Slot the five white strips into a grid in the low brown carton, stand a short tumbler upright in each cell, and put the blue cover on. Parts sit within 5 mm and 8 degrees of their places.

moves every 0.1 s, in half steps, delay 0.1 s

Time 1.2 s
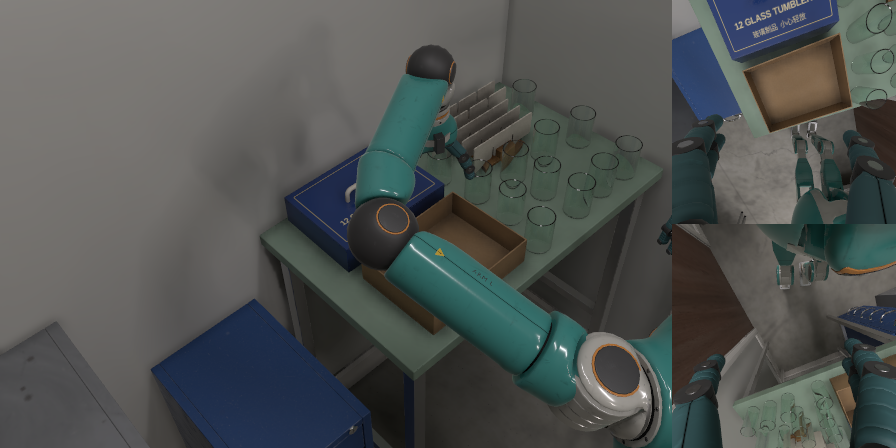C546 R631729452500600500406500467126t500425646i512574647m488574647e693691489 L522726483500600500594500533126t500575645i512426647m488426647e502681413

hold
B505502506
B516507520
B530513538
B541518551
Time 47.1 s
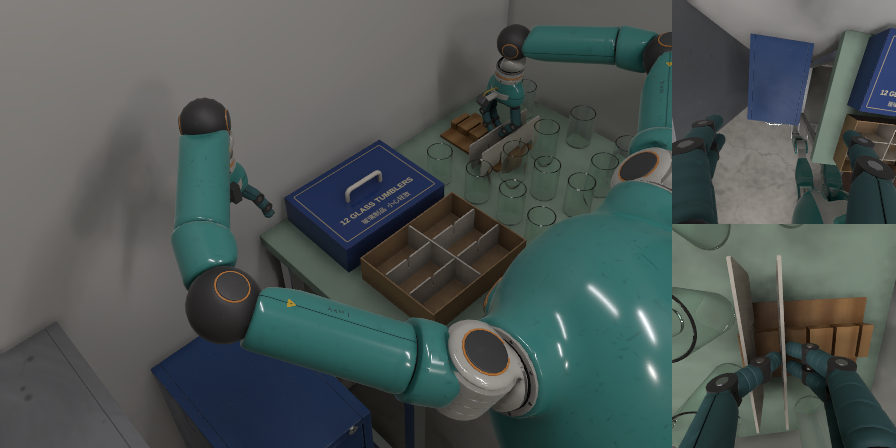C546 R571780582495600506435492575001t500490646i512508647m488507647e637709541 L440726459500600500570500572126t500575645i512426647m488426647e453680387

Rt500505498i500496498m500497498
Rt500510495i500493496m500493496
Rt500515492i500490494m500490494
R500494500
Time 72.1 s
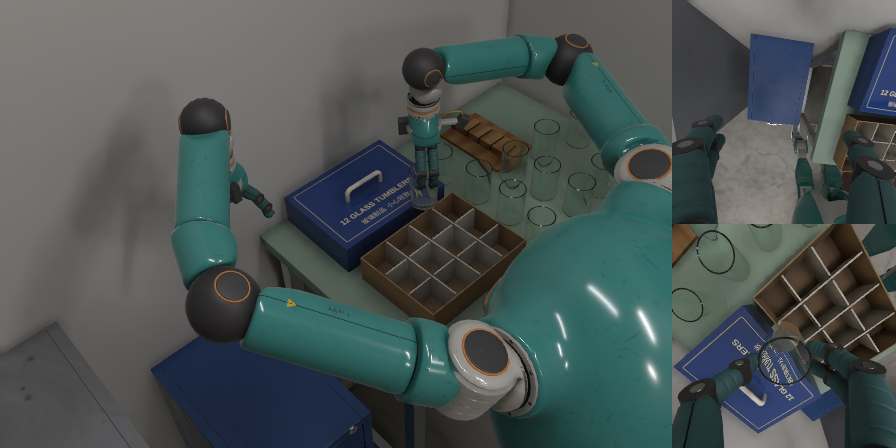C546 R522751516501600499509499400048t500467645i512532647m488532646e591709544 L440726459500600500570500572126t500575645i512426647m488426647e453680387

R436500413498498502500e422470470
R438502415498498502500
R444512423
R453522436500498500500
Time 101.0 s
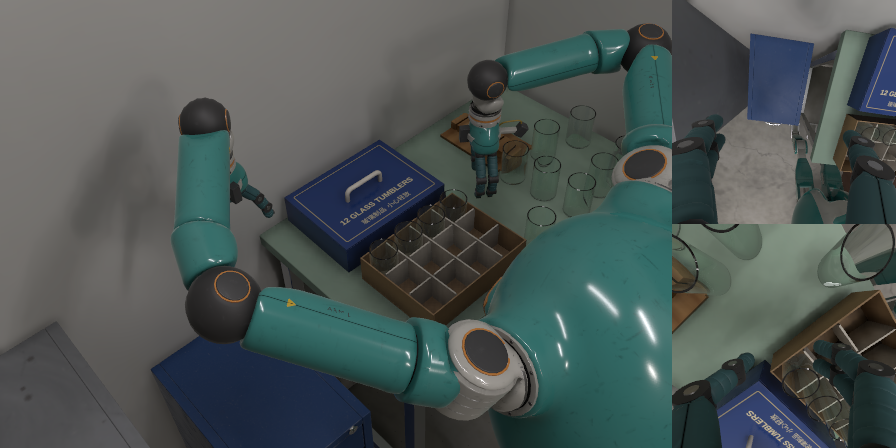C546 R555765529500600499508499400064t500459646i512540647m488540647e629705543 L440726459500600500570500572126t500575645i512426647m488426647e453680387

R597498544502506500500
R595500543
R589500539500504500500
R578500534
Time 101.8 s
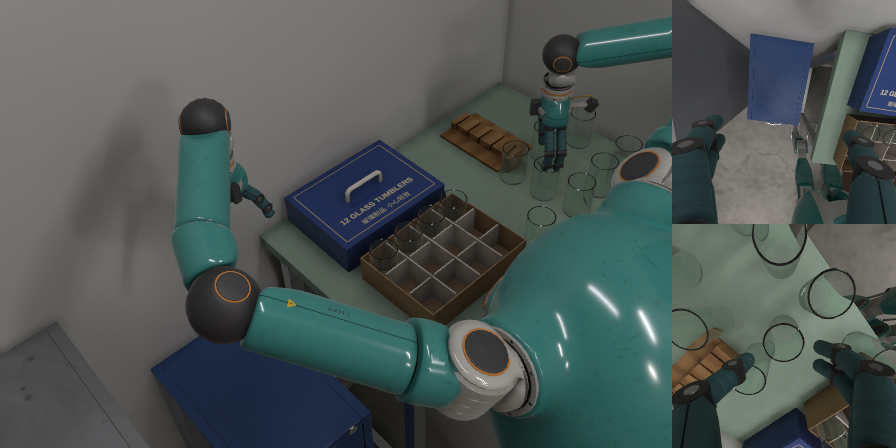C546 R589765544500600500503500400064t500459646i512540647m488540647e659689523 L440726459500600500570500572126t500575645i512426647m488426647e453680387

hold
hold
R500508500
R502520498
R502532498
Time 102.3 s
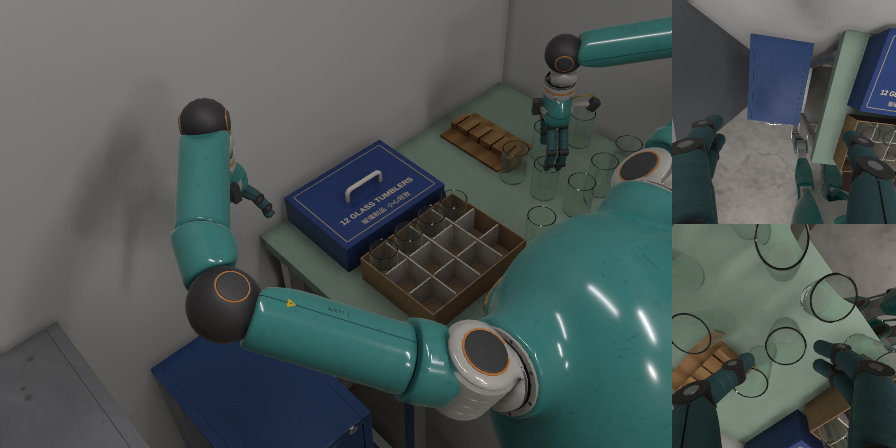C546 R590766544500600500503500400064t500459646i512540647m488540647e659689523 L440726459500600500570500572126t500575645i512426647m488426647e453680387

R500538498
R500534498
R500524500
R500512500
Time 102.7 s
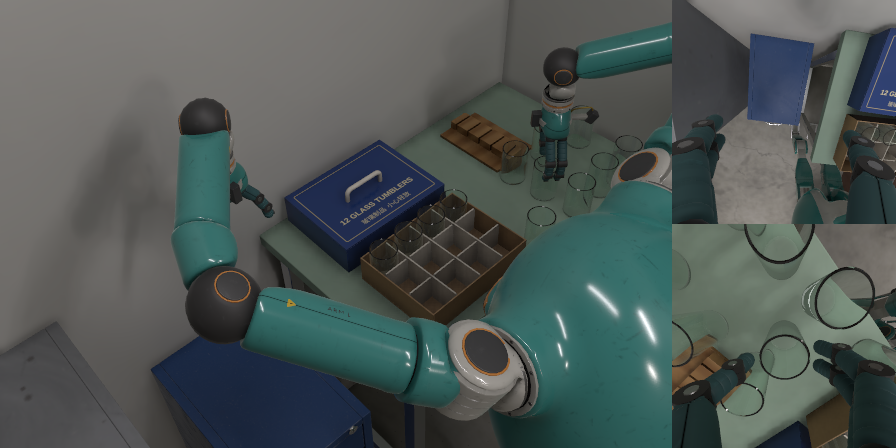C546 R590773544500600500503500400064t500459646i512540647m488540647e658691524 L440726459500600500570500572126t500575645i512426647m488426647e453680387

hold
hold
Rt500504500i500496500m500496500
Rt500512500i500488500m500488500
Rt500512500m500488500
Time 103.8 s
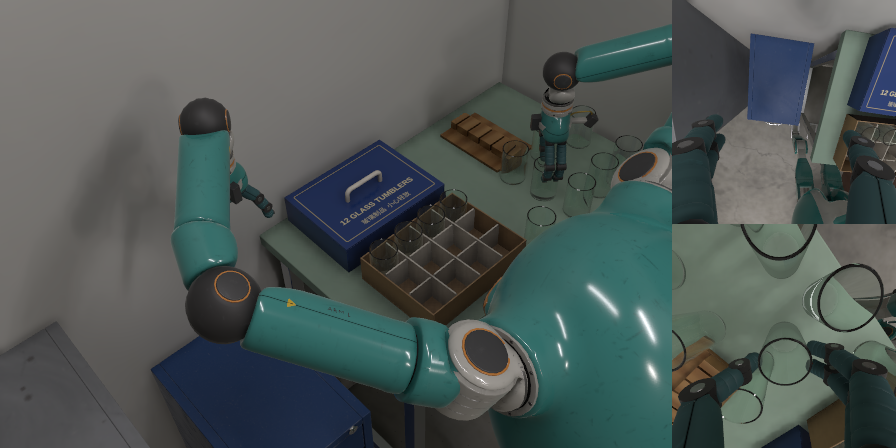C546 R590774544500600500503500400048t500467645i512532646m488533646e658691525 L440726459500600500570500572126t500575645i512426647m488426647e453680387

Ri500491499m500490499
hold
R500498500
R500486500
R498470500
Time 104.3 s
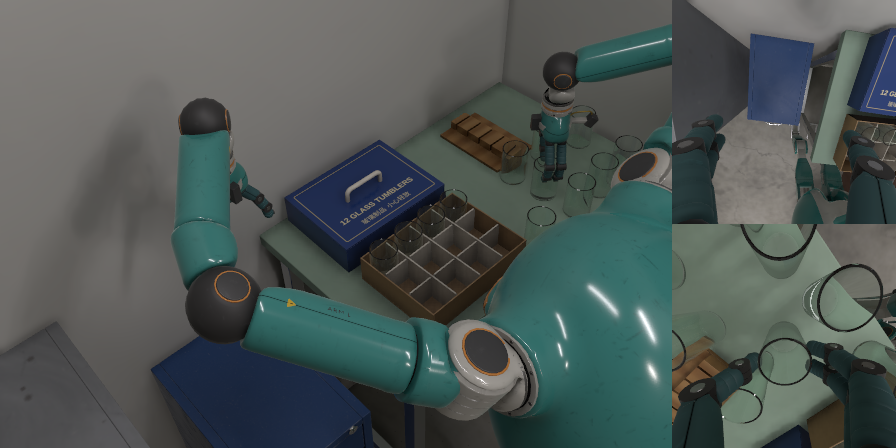C546 R590774544500600500503500400048t500467645i512532647m488532647e658691525 L440726459500600500570500572126t500575645i512426647m488426647e453680387

R489448491
R476432478
R453434458500498500500
R434448443
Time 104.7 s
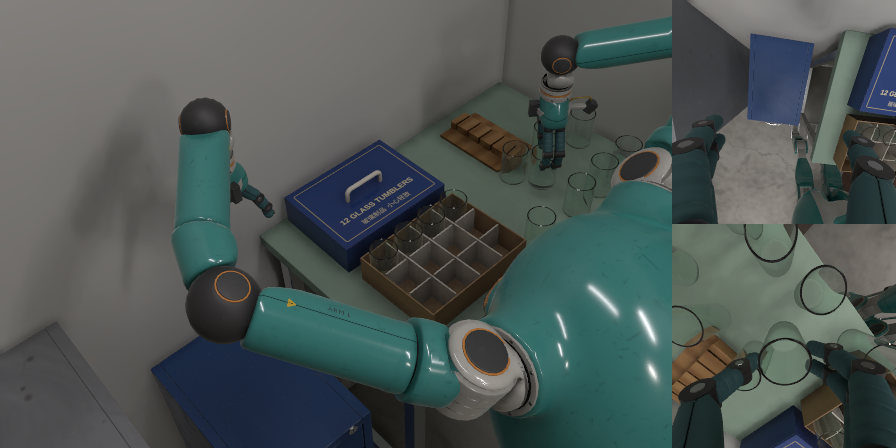C546 R586762541500600500503500400048t500467645i512532647m488532647e659690524 L440726459500600500570500572126t500575645i512426647m488426647e453680387

R423464434500498500500
R417478429498496500500e421534560
R415490427
R415496427500498500500
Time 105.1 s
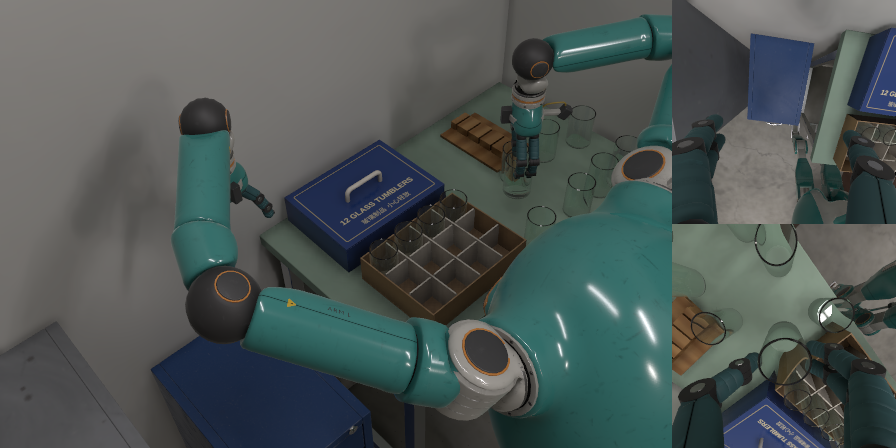C546 R569755526500600500505500400048t500467645i512532647m488532647e646696534 L440726459500600500570500572126t500575645i512426647m488426647e453680387

R417500427500498500500
R415500429498496500500
R415500429e372518520
R415500427e371510506
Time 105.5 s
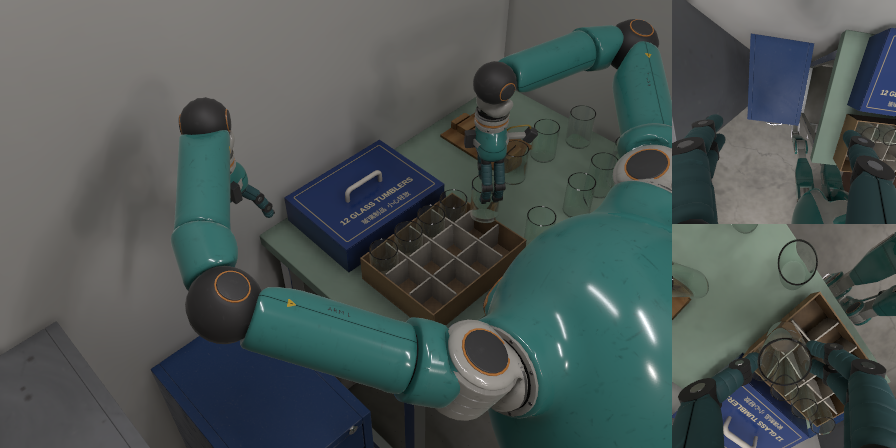C546 R550755509500600499507499400048t500467645i512532647m488532647e620704544 L440726459500600500570500572126t500575645i512426647m488426647e453680387

R415498425500498500500e372508496
R415498427500496500500e379506487
R415500429498496502500
R417500429
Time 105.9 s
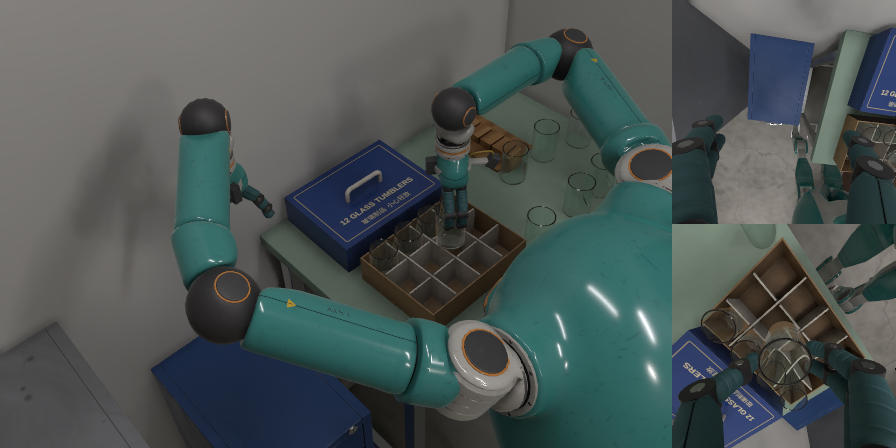C546 R532755493501600499509499400048t500467645i512532647m488532647e591705543 L440726459500600500570500572126t500575645i512426647m488426647e453681387

R423502434500498500500
R432504443500498500500
R455508458
R474510476500498502500
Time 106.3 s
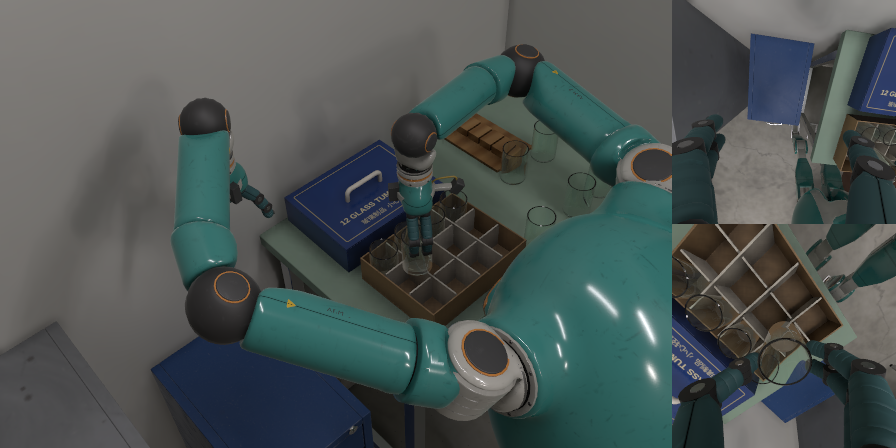C546 R515756478501600499510499401048t500467645i512532647m488532647e566707533 L440726458500600500570500572126t500575645i512426647m488426647e453680387

R489506491
hold
hold
R498510502500500502500
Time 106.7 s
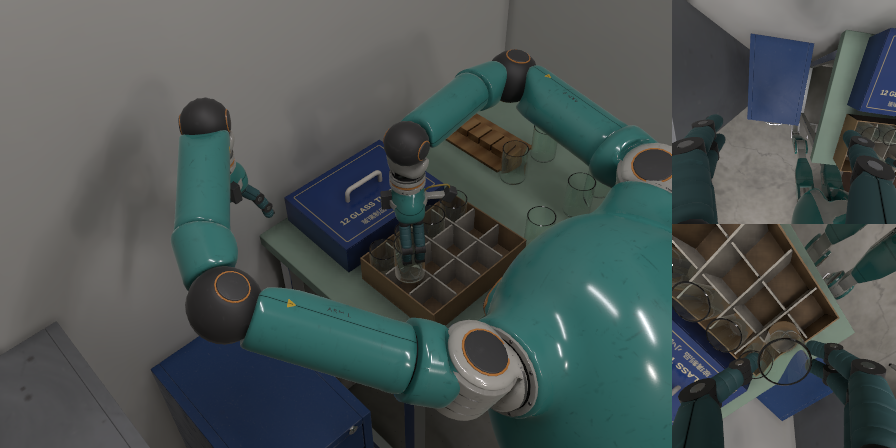C546 R514757477500600499511499401048t500467645i512532647m488532647e564707532 L440726459500600500570500572126t500575645i512426647m488426647e453680387

R496522502
R498540502
R500552500e504524504
R500554500
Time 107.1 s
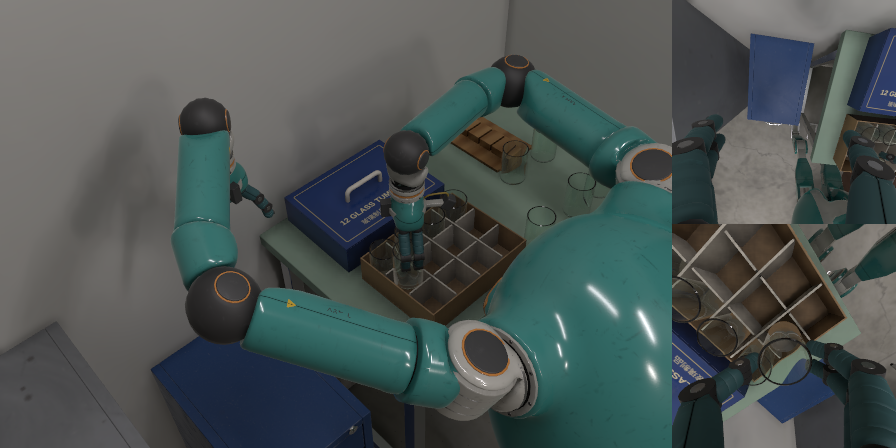C546 R513764477500600499511499401048t500467645i512532647m488532647e564710532 L440726459500600500570500572126t500575645i512426647m488426647e453680387

R500546500
R500532500
R500520500
R500510500
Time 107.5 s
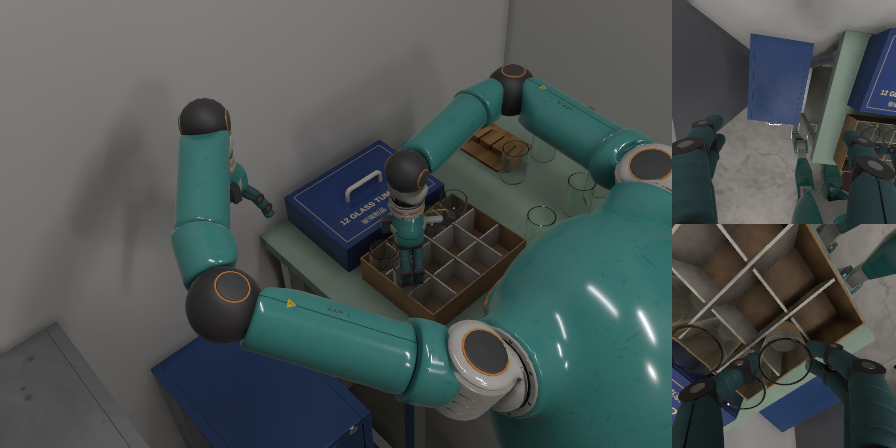C546 R513772477500600499511499401048t500467645i512532647m488532647e564716532 L440726459500600500570500572126t500575645i512426647m488426647e453680387

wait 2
Rt500509499i500494499m500493499
Rt500503500i500498500m500498500
Rt500499500i500501500m500501500
Rt500498500i500502500m500502500
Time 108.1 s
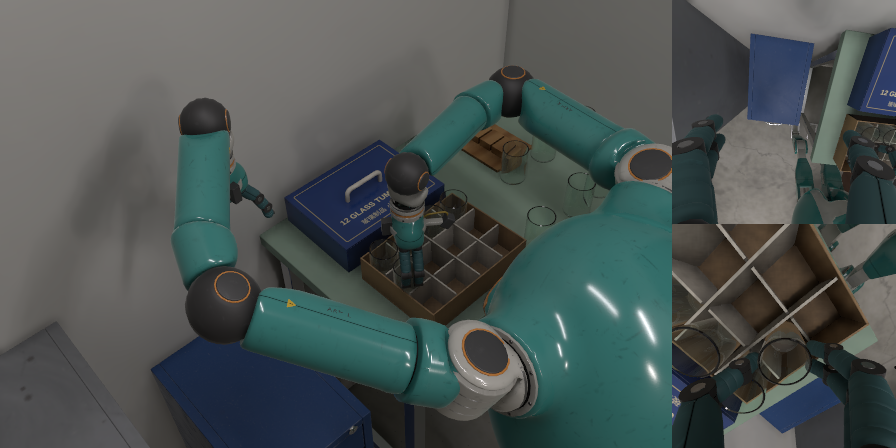C546 R513773477500600499511499401049t500466646i512532647m488532647e565716532 L440726459500600500570500572126t500575645i512426647m488426647e453680387

Rt500497500i500503500m500503500
Rt500496500i500504500m500504500
Rt500495500i500505500m500505500
Rt500497500
hold
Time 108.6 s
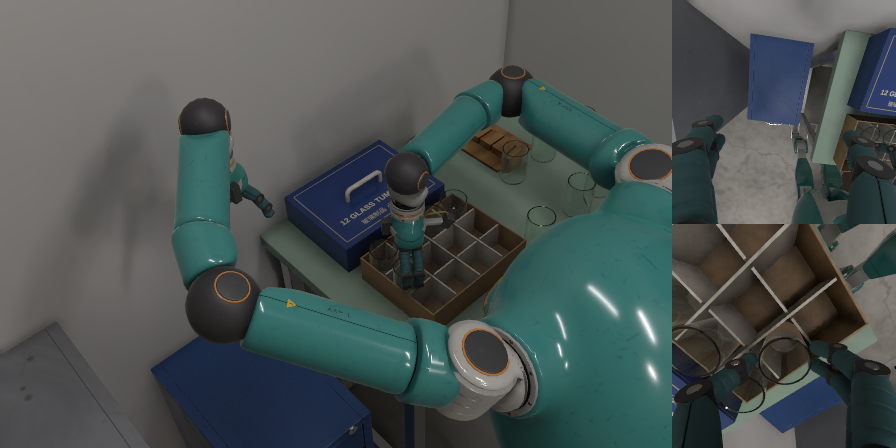C546 R513773477499600499511499401059t500461646i512537647m488537647e565716532 L440726459500600500570500572126t500575645i512426647m488426647e453680387

hold
hold
R500488500
R500476500t500498500i500502500m500502500
R502470502
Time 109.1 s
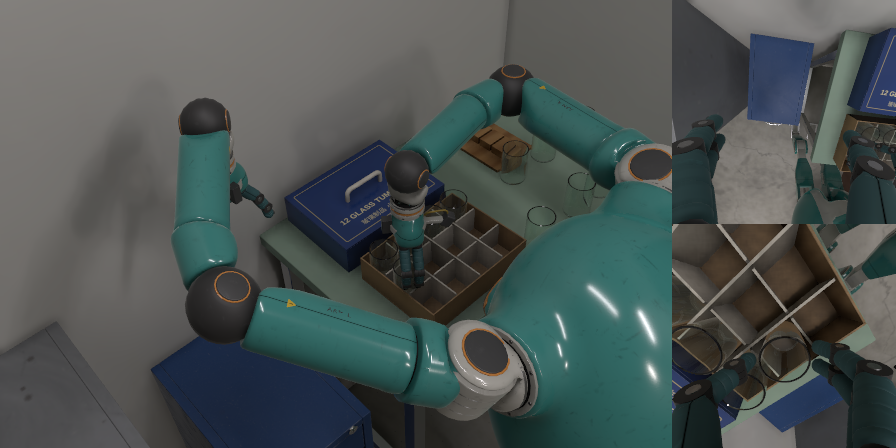C546 R513771477499600499511499401061t500460646i512538647m488539647e564716532 L440726459500600500570500572126t500575645i512426647m488426647e453680387

R506472506
R518478523
R533486543i500501500
R550492560
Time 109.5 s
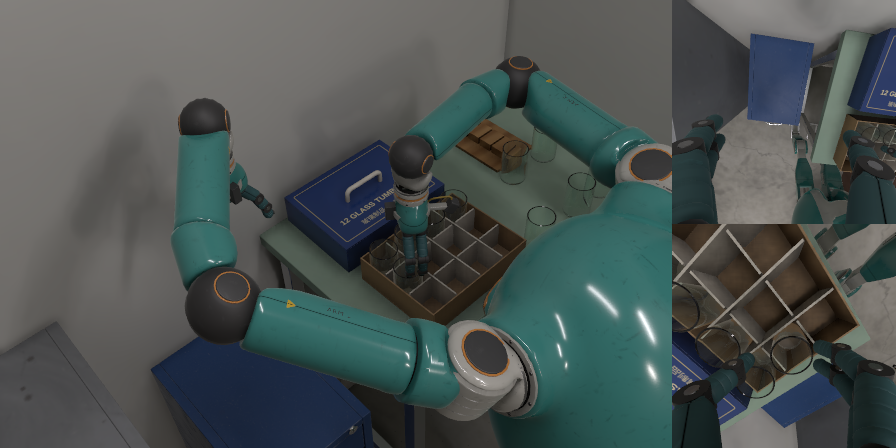C546 R516766481499600499511499401064t500459646i512540647m488540647e567713534 L440726458500600500570500572126t500575645i512426647m488426647e453680387

R558494575
R564498581e602488536
R566498581
R566500581
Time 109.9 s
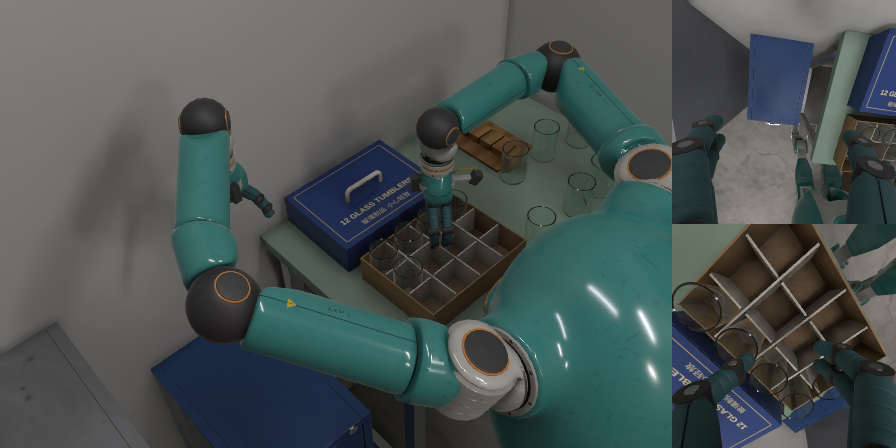C546 R531765500499600499511499401065t500459646i512540647m488540647e592710544 L440726459500600500570500572126t500575645i512426647m488426647e453680387

R566500583
R566500583
R566500583
R566500583
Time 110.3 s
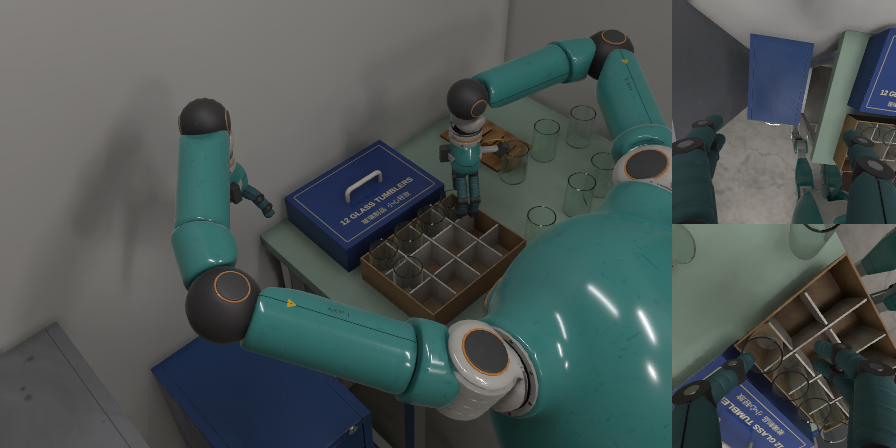C546 R544765516499600499511499401065t500459646i512540647m488540647e610709546 L440726459500600500570500572126t500575645i512426647m488426647e453680387

R566500583
R566500583502500500500e584472478
R566498581
R566498581
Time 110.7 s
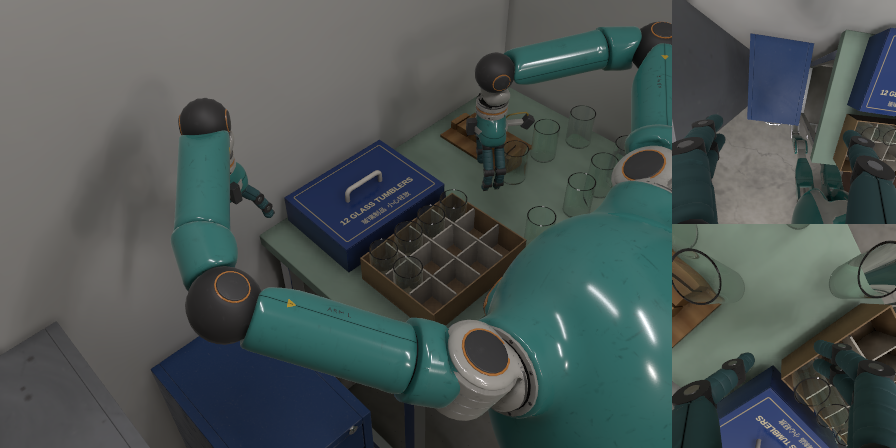C546 R558765535500600499511499401065t500459646i512540647m488540647e631704542 L440726459500600500570500572126t500575645i512426647m488426647e453680387

R564500583
R558500575
R551500564
R537500547
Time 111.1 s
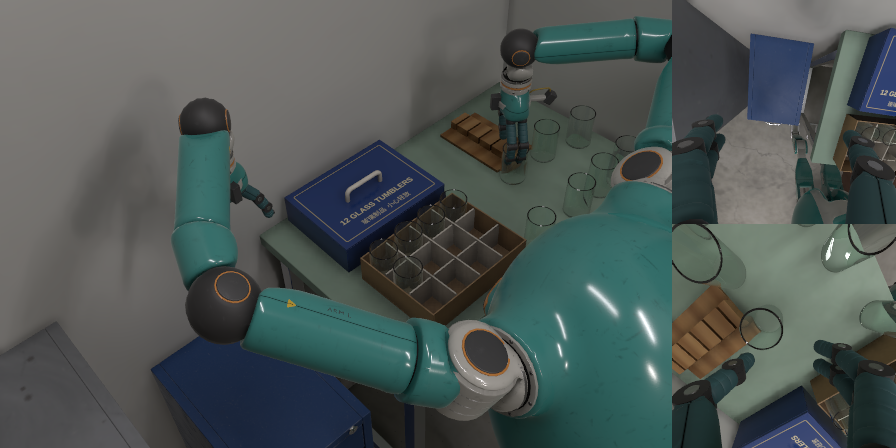C546 R572765552500600499511499401065t500459646i512540647m488540647e644700537 L440726459500600500570500572126t500575645i512426647m488426647e453681387

R522500528
R509500513
hold
hold
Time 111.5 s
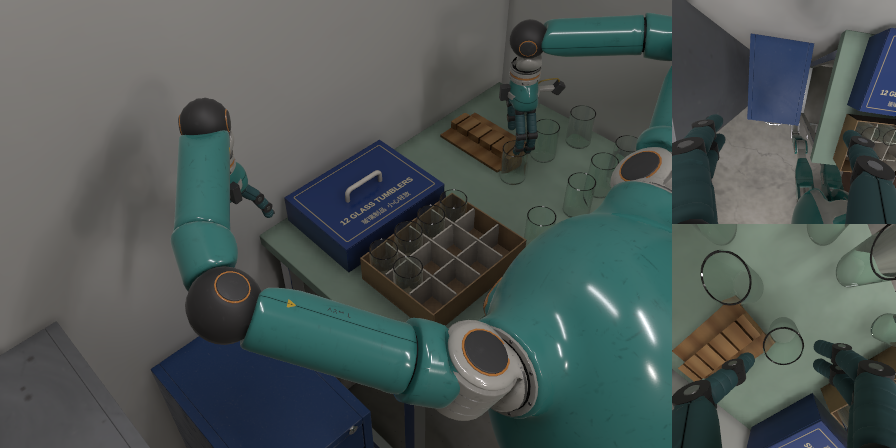C546 R576765558500600500511500401065t500459646i512540647m488540647e647699535 L440726459500600500570500572126t500575645i512426647m488426647e453681387

hold
R500510500
R502520502
R502532502
R502538502
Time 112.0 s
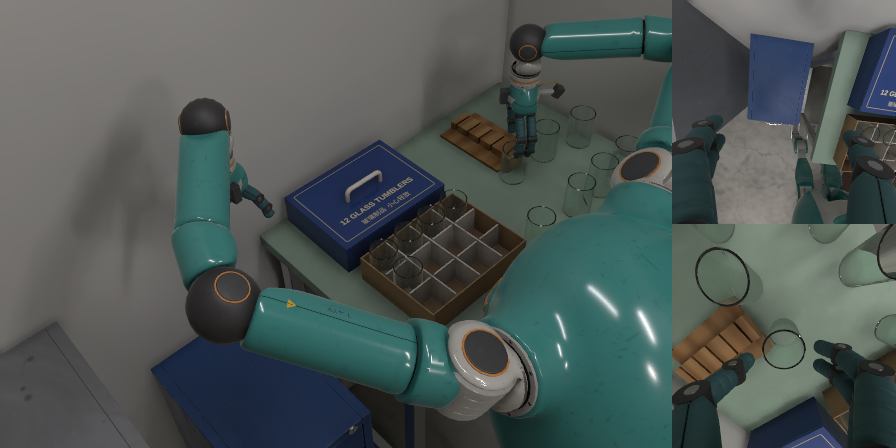C546 R576768558500600500511500401065t500459646i512540647m488540647e647700535 L440726459500600500570500572126t500575645i512426647m488426647e453681387

R500534500
R500524500
R500512500
hold
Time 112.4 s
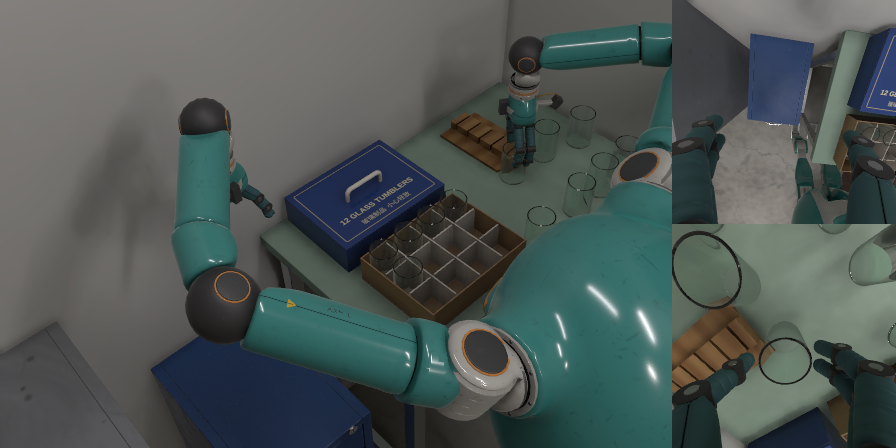C546 R576774558500600500511500401065t500459646i512540647m488540647e646701536 L440726459500600500570500572126t500575645i512426647m488426647e453681387

hold
Rt500508500i500492500m500492500
Rt500512500i500488500m500488500
Ri500488500m500488500
Rt500504499i500497499m500497499
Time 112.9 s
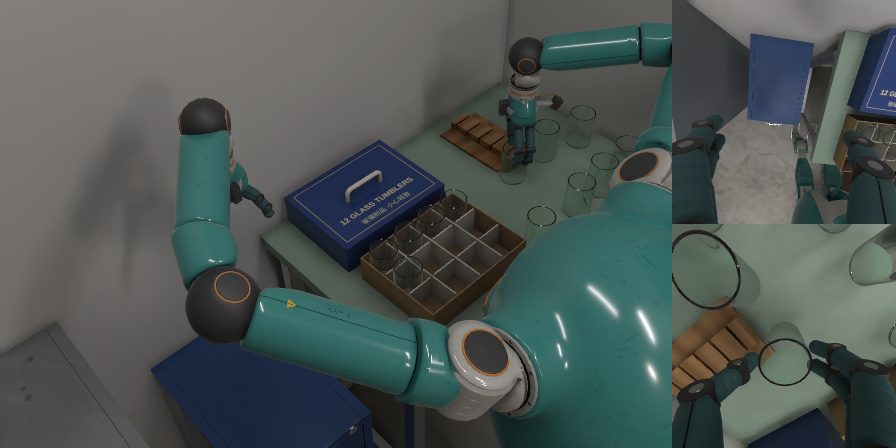C546 R576775558500600500511500401050t500466646i512533647m488534647e646701536 L440726459500600500570500572126t500575645i512426647m488426647e453681387

Rt500507498i500496499m500495498
Rt500511497i500494498m500492498
hold
Rt500512498i500491499m500490499
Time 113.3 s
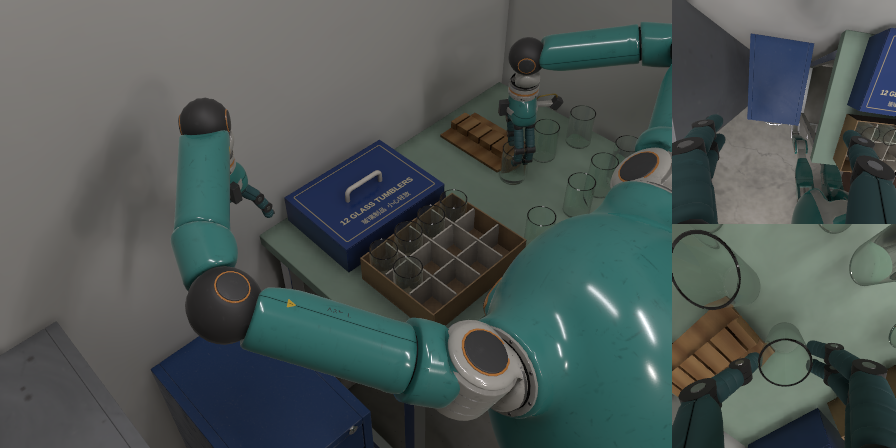C546 R576775558500600500511500401048t500467645i512532646m488533647e646701536 L440726459500600500570500572126t500575645i512426647m488426647e453681387

Rm500490498
Rt500511498
hold
R500492500
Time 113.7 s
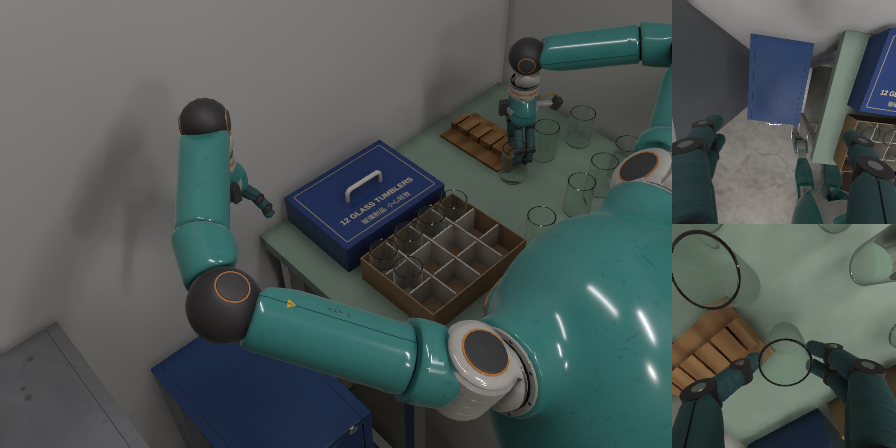C546 R576775558500600500511500401048t500467645i512532647m488533647e646701536 L440726459500600500570500572126t500575645i512426647m488426647e453681387

R500480500
R498458500
R496432496
R487418481
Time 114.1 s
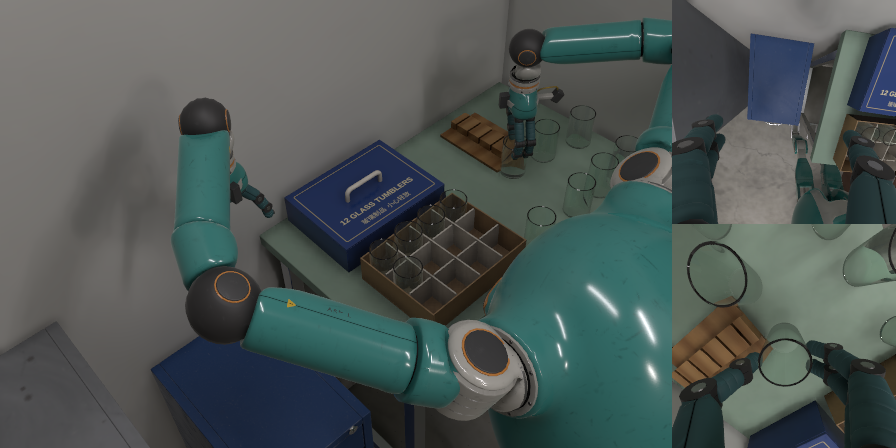C546 R576768558500600500512500401048t500467645i512532647m488533647e647700535 L440726459500600500570500572126t500575645i512426647m488426647e453681387

R473420460
R456434440e473492512
R444452425e458494519
R436468417e446506526
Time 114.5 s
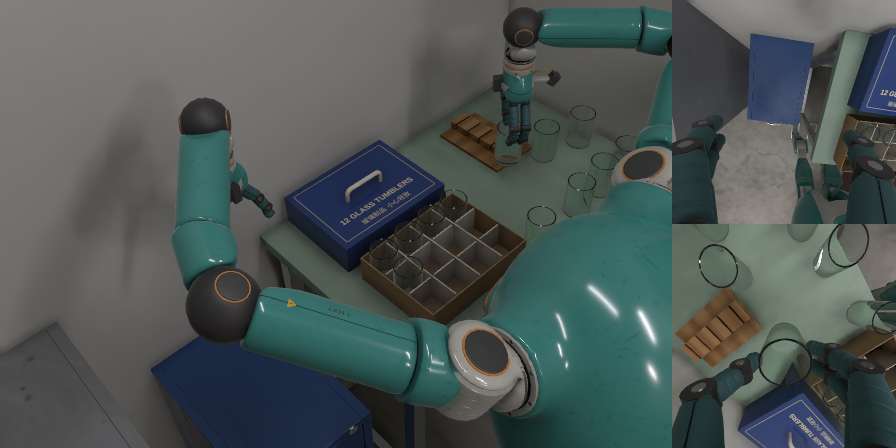C546 R569752548500600500511500401048t500467645i512532647m488533647e644698536 L440726459500600500570500572126t500575645i512426647m488426647e453680387

R434482413e434514529
R434492413e426510526
R434498413498500500500
R432500413
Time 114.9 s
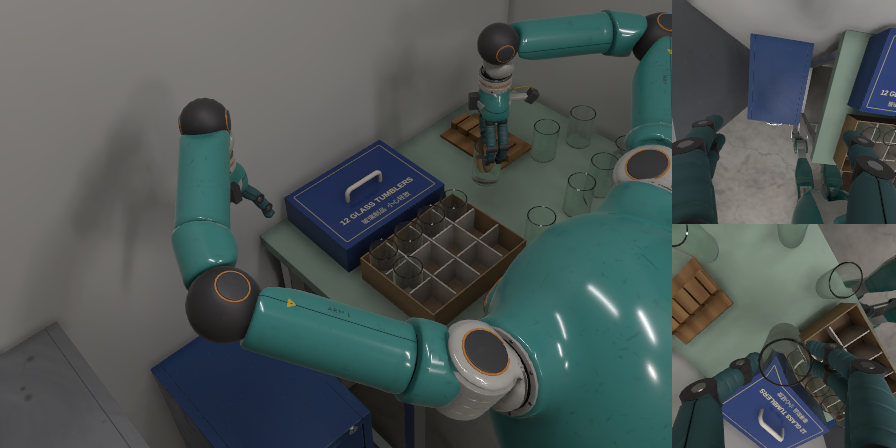C546 R555748529500600500511500401048t500467645i512532647m488533647e630699541 L440726459500600500570500572126t500575645i512426647m488426647e453680387

R432500413
R435500411
R434500413498500500500e392502498
R434500413e392496490
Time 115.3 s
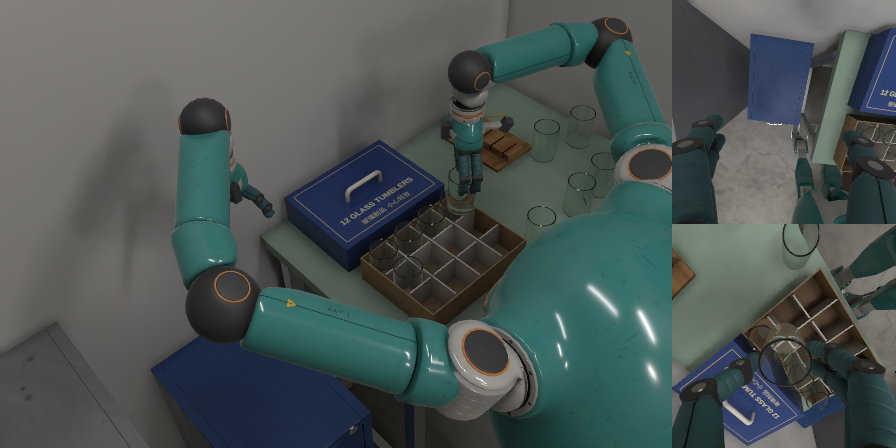C546 R540749509500600500511500401048t500467645i512532647m488533647e608702545 L440726459500600500570500572126t500575645i512426647m488426647e453680387

R436498415e395498482
R446508426e409504479
R458526447e433510481
R474536468
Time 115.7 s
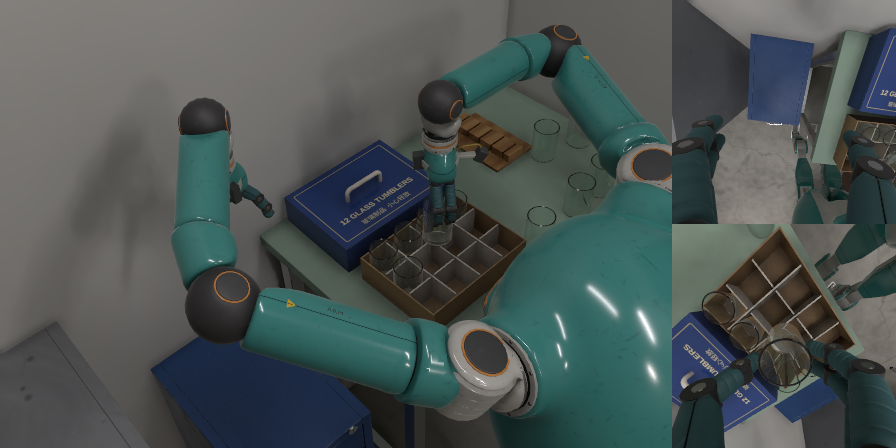C546 R527750491500600499511499401048t500467645i512532647m488533647e585702541 L440726458500600500570500572126t500575645i512426647m488426647e453680387

R489534485
R498524496
hold
hold
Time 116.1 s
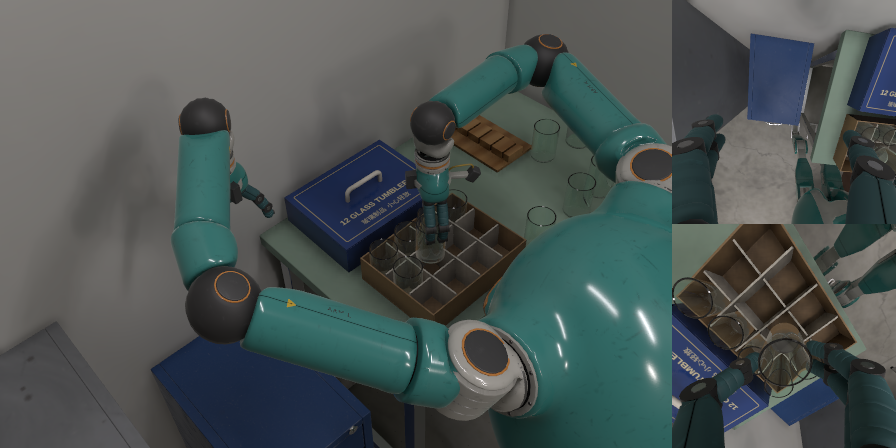C546 R525756488500600499511499401048t500467645i512532647m488533647e579705539 L440726459500600500570500572126t500575645i512426647m488426647e453680387

hold
hold
R502510500
R502524500
R502542500500500498500
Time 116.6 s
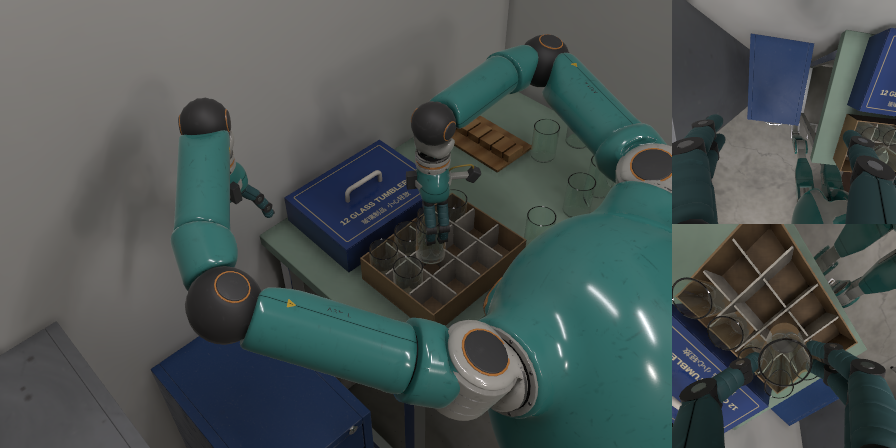C546 R525758488500600499511499401048t500467645i512532647m488533647e580707540 L440726459500600500570500572126t500575645i512426647m488426647e453680387

R500556500
R500556500
R500548500
R500534500
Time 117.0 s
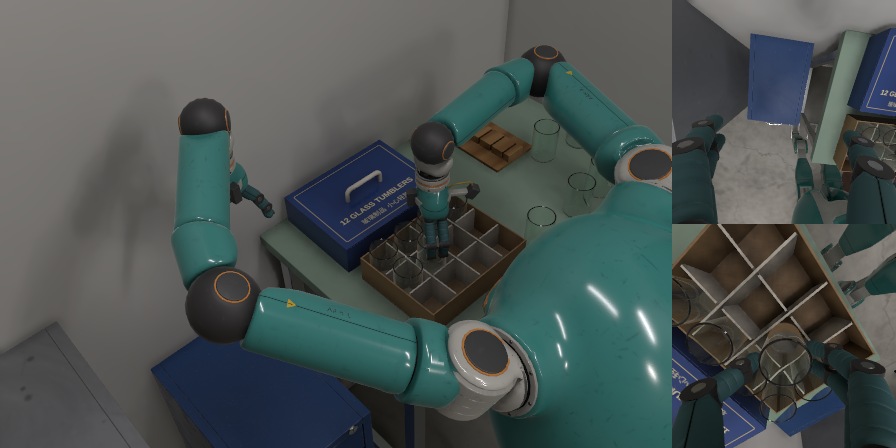C546 R525768488501600499511499401048t500467645i512532647m488533647e579712540 L440726459500600500570500572126t500575645i512426647m488426647e453680387

R500522500
hold
R500502500
hold
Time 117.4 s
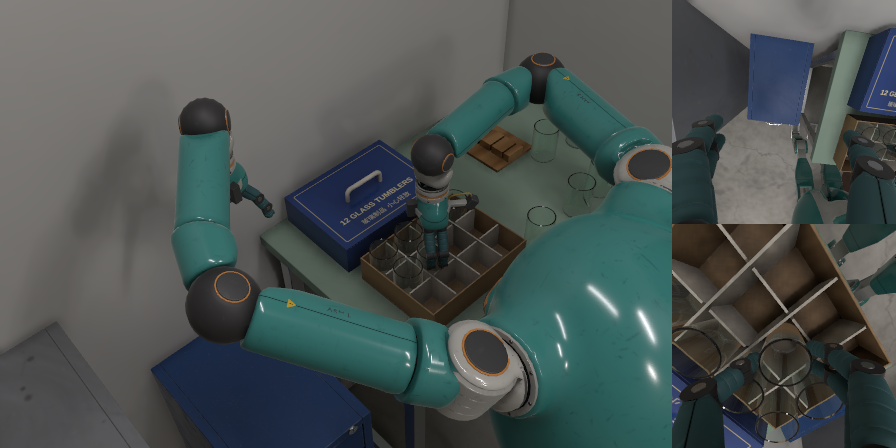C546 R525774488501600499511499401052t500465646i512533647m488535647e579716540 L440726459500600500570500572126t500575645i512426647m488426647e453680387

hold
Rt500508498i500494498m500493499
Rt500503500i500498500m500498500
Rt500499500i500501500m500501500
Rt500498500i500502500m500502500
Rt500497500i500503500m500503500
Rt500496500i500504500m500504500
Rt500495500i500505500m500505500
Rm500503500
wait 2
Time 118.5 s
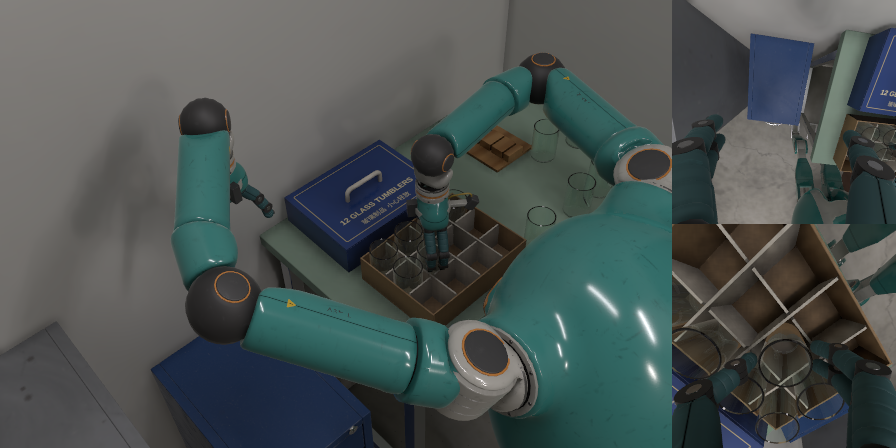C546 R525774488501600499511499401060t500461646i512538647m488539647e579716540 L440726459500600500570500572126t500575645i512426647m488426647e453680387

R500498500
R500488500
R500474500t500498500i500502500m500502500
R502452500
R506436504i500502500e508456501
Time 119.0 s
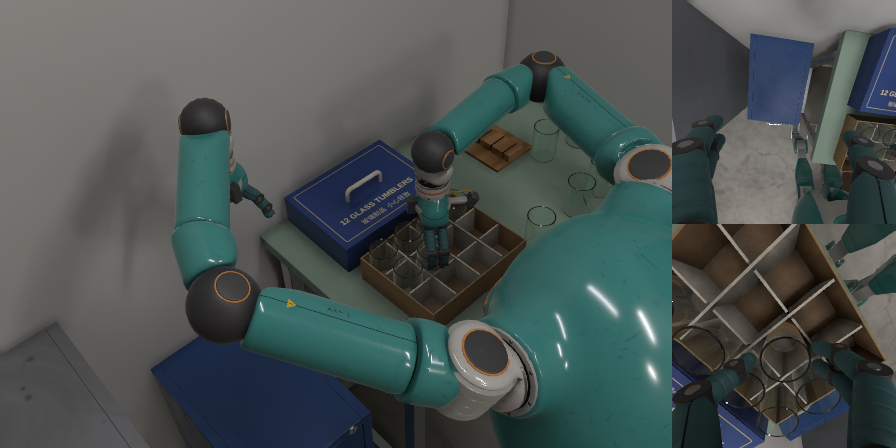C546 R525771488501600499511499401062t500460645i512539647m488539647e579714540 L440726459500600500570500572126t500575645i512426647m488426647e453680387

R515438517
R526450532
R542472551500500500500
R555492566
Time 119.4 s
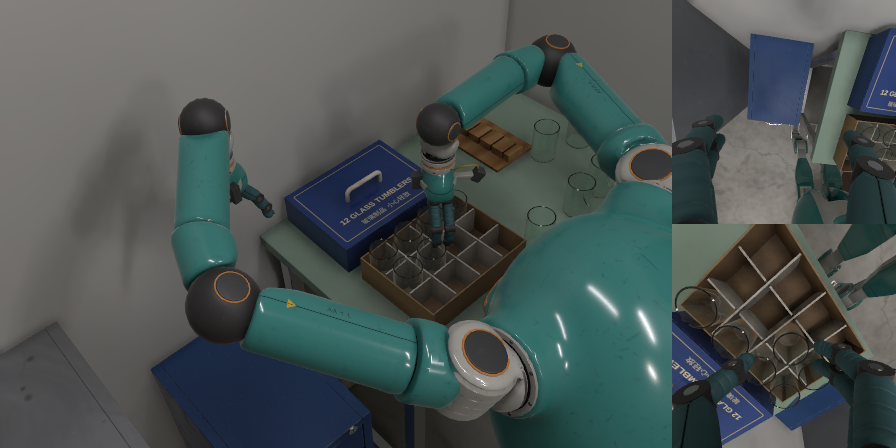C546 R528758492501600499511499401064t500459645i512540647m488540647e585706541 L440726458500600500570500572126t500575645i512426647m488426647e453680387

R562500575
R564500577
R564500579
R566500579502500500500e607484492
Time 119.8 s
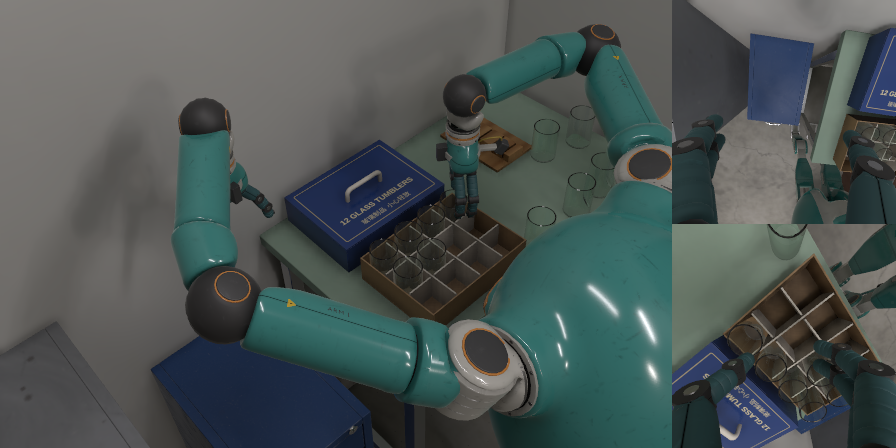C546 R541757508500600499511499401065t500459645i512540647m488540647e606705545 L440726459500600500570500572126t500575645i512426647m488426647e453680387

R566500579e602480484
R566500581e596480477
R564500581
R566500579
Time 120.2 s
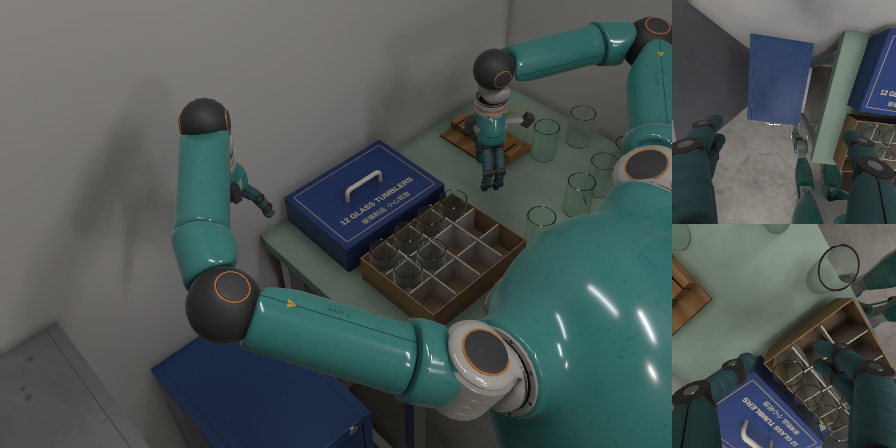C546 R558757528500600499511499401065t500459645i512540647m488540647e634701541 L440726459500600500570500572126t500575645i512426647m488426647e453681387

R564498579
R566500579
R566502579
R564500579
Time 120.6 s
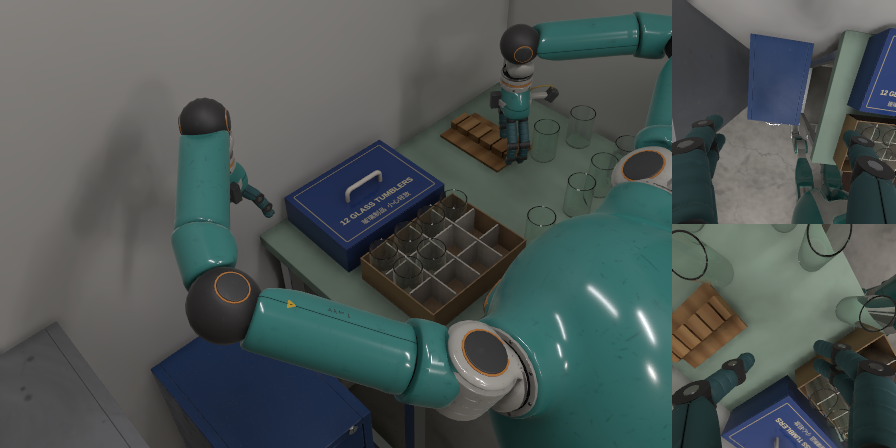C546 R571757544500600499511499401065t500459645i512540647m488540647e645698535 L440726459500600500570500572126t500575645i512426647m488426647e453681387

R564500581502500500500
R564500579
R562502577
R559506571
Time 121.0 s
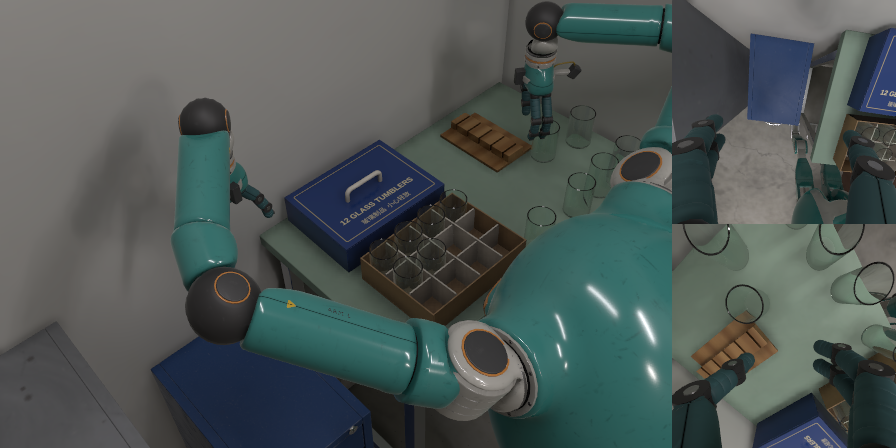C546 R585757562500600500511500401065t500459645i512540647m488540647e652695530 L440726459500600500570500572126t500575645i512426647m488426647e453681387

R546520556
R529534536502500500500
R515536519
R506526506
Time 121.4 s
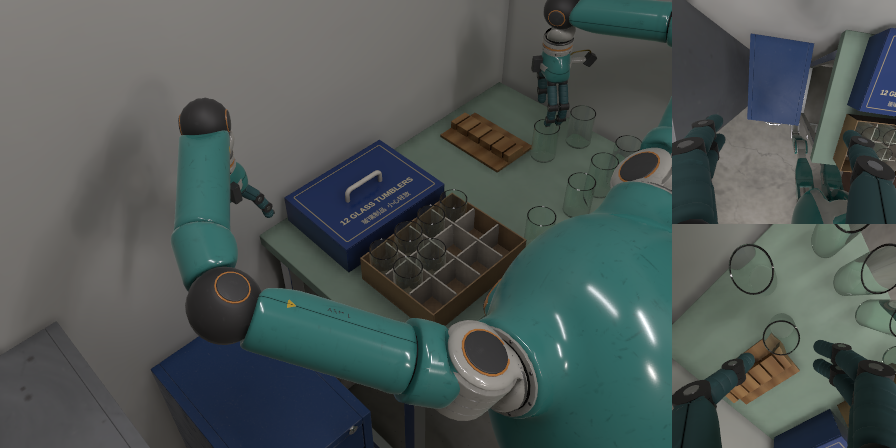C546 R595761574500600500511500401065t500459645i512540647m488540647e654695529 L440726459500600500570500572126t500575645i512426647m488426647e453681387

R502514500
R500504500
hold
R498500500
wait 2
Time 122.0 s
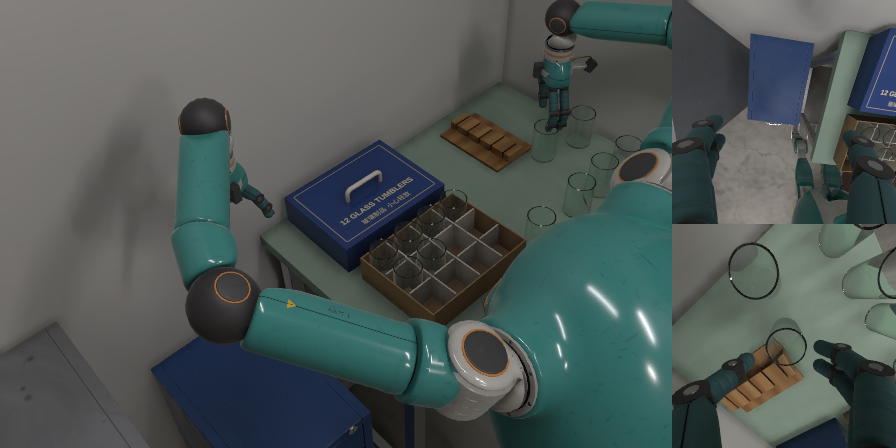C546 R596765575500600500511500401065t500459645i512540647m488540647e654695529 L440726459500600500570500572126t500575645i512426647m488426647e453681387

R500508498
R500520498
R500532498
R502540498
